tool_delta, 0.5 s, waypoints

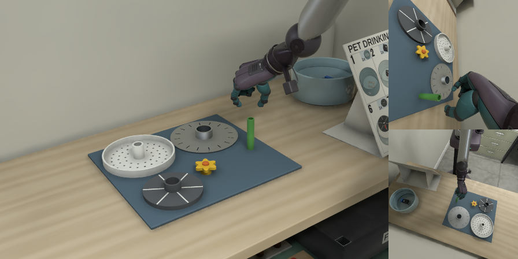R 117 494 1104, 5 87 49, -99 0 11, 23, tips 15 21 125, 15 74 126, 7 43 74, -10 40 66, -22 39 60. Base. Camera 636, -2 45 89, 100 5 0

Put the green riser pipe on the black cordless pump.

R528499551500500500487t500509500i500489500m500500499r500500500l500500499 B500500500
